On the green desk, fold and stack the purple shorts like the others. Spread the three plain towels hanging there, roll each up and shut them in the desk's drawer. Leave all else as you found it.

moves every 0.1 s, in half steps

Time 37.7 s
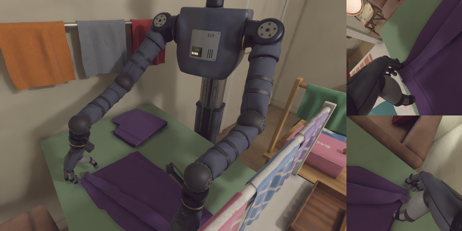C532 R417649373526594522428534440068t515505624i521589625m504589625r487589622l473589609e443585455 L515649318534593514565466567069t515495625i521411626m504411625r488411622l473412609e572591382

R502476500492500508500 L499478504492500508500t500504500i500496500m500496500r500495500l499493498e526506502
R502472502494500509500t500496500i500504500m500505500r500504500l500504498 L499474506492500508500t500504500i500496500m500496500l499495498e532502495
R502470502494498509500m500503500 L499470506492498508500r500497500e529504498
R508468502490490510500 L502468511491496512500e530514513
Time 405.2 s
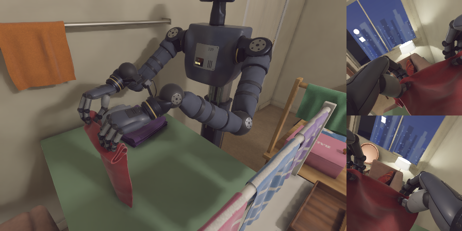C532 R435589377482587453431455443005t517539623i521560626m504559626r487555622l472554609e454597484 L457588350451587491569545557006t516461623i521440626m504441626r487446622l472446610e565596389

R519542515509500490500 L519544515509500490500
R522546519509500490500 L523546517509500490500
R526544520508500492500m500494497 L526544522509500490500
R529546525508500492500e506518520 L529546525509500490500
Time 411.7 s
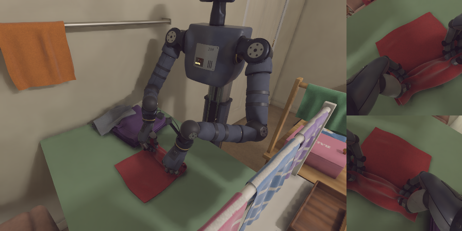C532 R482652416544590505429538441004t517538624i521558625m504557625r487553622l472554609e471618507 L504652390513590542571462559005t516463624i521443625m504442625r487447621l472446610e592615404

R519500515491500510500 L519500515491500510500
R519502515490500510500 L519502515491500510500
R517502514490500510500 L517502516491500512500
R515504514491500512500 L517504514491500512500
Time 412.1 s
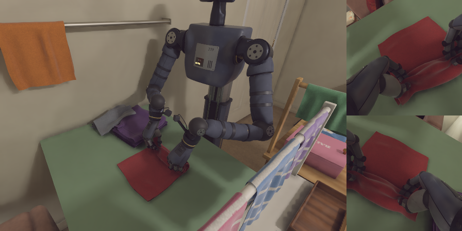C532 R486652419536593498426527438004t517539623i521558625m504557625r487553622l472554609e473620513 L508652393505593536574473562005t516462624i521442625m504442625r487447621l472446610e601616407

R515504514491500510500 L515504514491500510500
R510502509495500505500 L508502508495500505500
hold
L500502500500500500500
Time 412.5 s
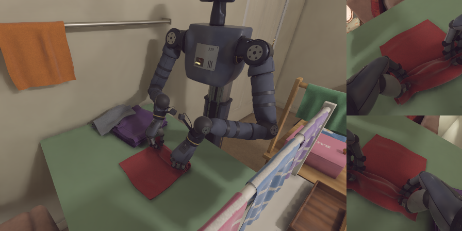C532 R488653421531595494425521437004t517539623i521558625m504557625r487553622l472554609e474621517 L510653395500595532575479563005t516462624i521442625m504442625r487447621l472446610e606617410

hold
hold
Ri499491497
Rt499510497i499493498m500497499r500501500l500501500 Lt500489497i499507498m500504499r500499500l500499500
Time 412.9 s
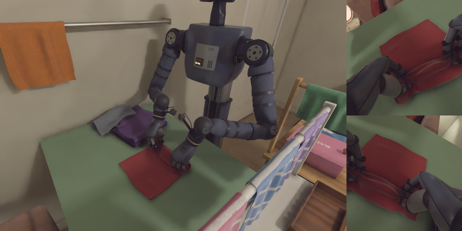C532 R488653421531595494425521437004t517539623i521559625m504557625r487553622l472554609e474621516 L510653395500595532575479563005t516462624i521442625m504442625r487447621l472446610e606617410

R500500500t498500500i500499500m500502500r500507500l500506500 Lt500499499i500500499m500499499r500494501l500494500
R500498500t498494501i500503500m500504500r501508500l499509500 L500498500t499505501i500497500m500497500r500491500l500491500
Rt498493501m500504500r500508500 L500496500t499506501i500497500l500494500
R500496500t498489500i500507500m500507500r500508500l500507500 L500496500t499510500i500493500m501493500r500492500l501493500
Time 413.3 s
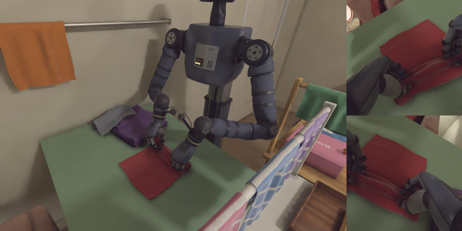C532 R488653421531595494425521437012t516534624i521561625m504561625r488560622l471562609e474621516 L510652395500595532575479563012t515466625i521439625m504439625r487440621l472438610e606617410

R500494500t499493500i500503500m500503500r500504500l501504500 L500496500t499507500i500496500m500497500r500496500l500495500
R500494500t500492500i500507500m500507500r500507500l501508500 L500494500t500508500i500493500m500493500r500492500l500492500
R500494500500500502500t500498500i500503500m500504500r500504500l501505500 L498494500t500503500i500497500m500497500r500496500l500495500
R497488497497500503500t500495500i500506500m500507500r500507500l500507500e491496496 L497488497498500502500t500505500i500494500m500494500r500493500l500493500
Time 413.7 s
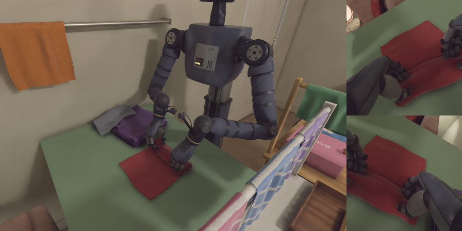C532 R488651421531595494425521437028t515525624i521568625m504568625r487568622l472570610e474621516 L510651394500595532575479563028t515475624i521432625m504432625r487432621l472430610e606617409

R493482494497500503500t500498500i500503500m500503500r500503500l500503500 L493482494497500505500t500502500i500497500m500497500r500497500l500496500
R488476491497500503500t500495500i500505500m500505500r500506500l500505500 L488474489497500505500t500505500i500495500m500494500r500495500l500494500
R483472486497500505500t500497500r500503500 L481470485495500505500t501503500i500497500m500497500l500497500
R478472481497500505500t500494500i500505500m500505500r500505500l500505500 L477472483t501505500i500495500m500495500r500495500l500495500
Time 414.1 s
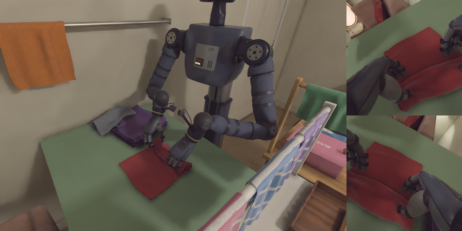C532 R485646418528596492424516437037t515521624i521573625m504573625r487574622l472576610e472619514 L507646392497596529576484563038t515479624i521427625m504427625r487426621l472424610e604616408

R474476478495500505500t500497500i500503500m500503500 L476478480497500503500t500503500i500497500r500497500l500497500
R472482477495500505500t500496500i500504500m500504500r500504500l500504500 L473484475494500507500t500504500i500496500m500496500r500496500l500496499
R471490475494500507500t500497500i500503500m500503500r500503500l500503500 L469488474492500508500t500503500m500497500
R465492472492500508500t500497500i500503500m500503500r500503500l500503500 L464490471492500508500t500503500i500497500m500497500r500497500l500497500
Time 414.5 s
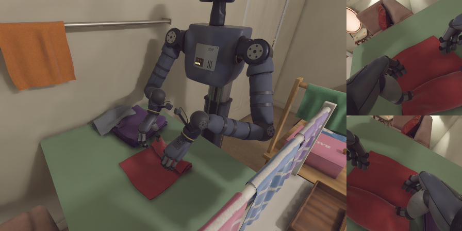C532 R479642413523596488424511436046t515516624i521578626m504578625r487578622l472580610e469618510 L501642387492597525576490564046t515484624i521422625m504422625r487422621l472420609e599616405

R459492466492500508500t500497500i500503500m500503500r500503500l500503500 L461494466494500509500t500504500i500497500m500497500r500497500l500497500
R453494463492500508500 L456494461493500511500t500503500
R450494458491500510500t500497500i500503500m500502500r500502500l500502500e480484479 L450494458492500508500t500503500i500497500m500498500r500497500l500498500
R447496455493500511500i500502500 L445496455492500508500i500498500
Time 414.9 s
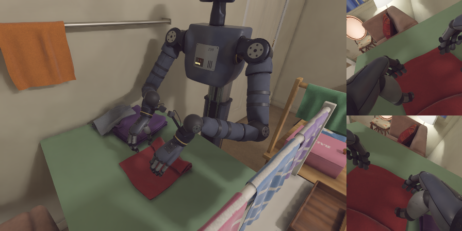C532 R468641404517597482423501436052t514513624i521581626m504581625r487581622l472583610e466615506 L490641378486597520577498564053t515487624i521419625m504419625r487419621l472417609e592614403

R445498455494500509500i500501500m500501500r500501500 L447498455494500509500i500499500m500499500
R465498472 L467500472495500505500
hold
hold
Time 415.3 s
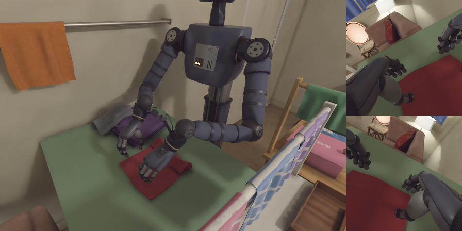C532 R460641398513597480423497436054t514512624i521582625m504582625r487582622l472584610e464613502 L482641372483597517577503564055t515488624i521418625m504418625r487417621l472416609e585613401

L503498503500498502500
hold
hold
R486516491 L489514487500500498500
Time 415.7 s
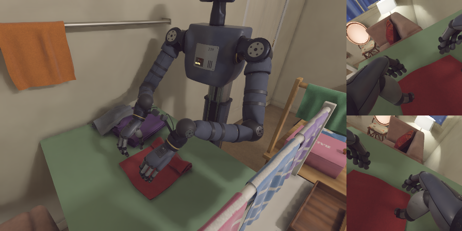C532 R461641398513597480423497436054t514512624i521582625m504582625r487582622l472584610e464613503 L483640372482597516577504564055t515488624i521418625m504418625r487417621l472416609e586613402

R475528482502500500500 L479528475499500496500
R472530477504500499500 L476532472499500496500
R476530480504500499500 L479530477499500496500
R483528486504500501500 L485528484499500496500
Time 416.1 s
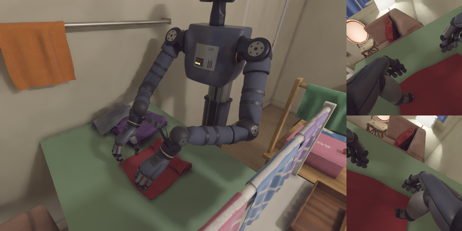C532 R455647394514597482423499436054t514512624i521582625m504582625r487582622l472584610e464612499 L478647366485598516577501564055t515488624i521418625m504418625r487417621l472416609e580611401

R490526491504500501500 L492524490
R495524497 L497524495
R498524500 L500526500r500501500
R500526500498500502500 L502526502
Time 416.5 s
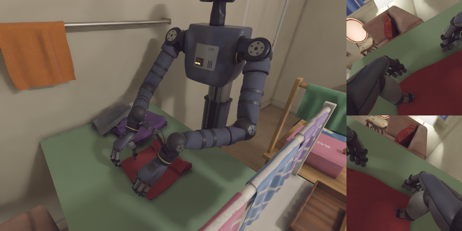C532 R453653393513598484423500436054t514512624i521582625m504582625r487582622l472584610e465612498 L477653365486598516577500564055t515488624i521418625m504418625r487418621l472416609e578611401

R500524500 L502524502
R500522500 L502522502
R500520500 L502520502498500502500
R500512500 L502512500
